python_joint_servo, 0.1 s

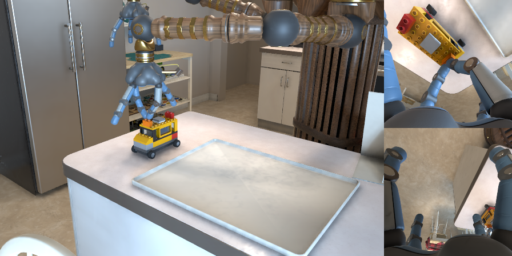R joints 50 106 -84 82 106 -98 -56, 752 -351 1232, 0 0 -100, 0 100 0, 195, tips 0 -110 179, 109 0 179, 0 109 179, -109 0 179. L joints 27 95 -94 68 96 -88 -19, 841 170 1058, 0 1 -100, -50 87 1, 0, tips 0 8 178, 135 0 166, 0 -8 178, -141 0 162. Torso joints 342. Base. Camera 1128 1309 1439, -35 -87 -35, -93 37 1
right.servo_j([0.880, 1.858, -1.462, 1.438, 1.842, -1.710, -0.978])
right.gripper.move(0.195)
right.move_thumb(0.000, -0.110, 0.179)
right.move_index(0.109, 0.000, 0.179)
right.move_middle(0.000, 0.109, 0.179)
right.move_ring(-0.109, 0.000, 0.179)
left.servo_j([0.476, 1.656, -1.639, 1.194, 1.668, -1.541, -0.335])
left.gripper.move(0.000)
left.move_thumb(0.000, 0.008, 0.178)
left.move_index(0.135, 0.000, 0.166)
left.move_middle(0.000, -0.008, 0.178)
left.move_ring(-0.141, 0.000, 0.162)
torso.move(0.342)
base.move(0.000, 0.000, 0.000)

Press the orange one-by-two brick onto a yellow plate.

right.servo_j([0.881, 1.859, -1.462, 1.439, 1.842, -1.710, -0.977])
left.servo_j([0.477, 1.660, -1.634, 1.195, 1.670, -1.545, -0.334])
left.gripper.move(0.004)
left.move_thumb(0.000, 0.011, 0.179)
left.move_index(0.146, 0.000, 0.157)
left.move_middle(0.000, -0.012, 0.179)
left.move_ring(-0.146, 0.000, 0.158)
